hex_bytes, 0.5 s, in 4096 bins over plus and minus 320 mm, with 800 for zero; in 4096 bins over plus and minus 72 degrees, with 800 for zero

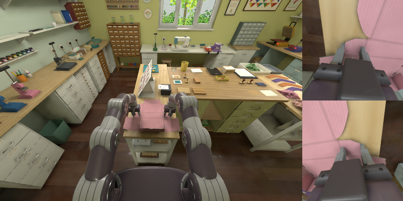R 152 753 575, -9 99 5, 100 9 -3, 46. L -136 753 581, 8 100 4, 100 -8 -4, 47. Base. Camera 769, 0 70 72, 100 0 0

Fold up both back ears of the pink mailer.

80B76A71C82580E80686B80B89171C7DD80480984A800800800
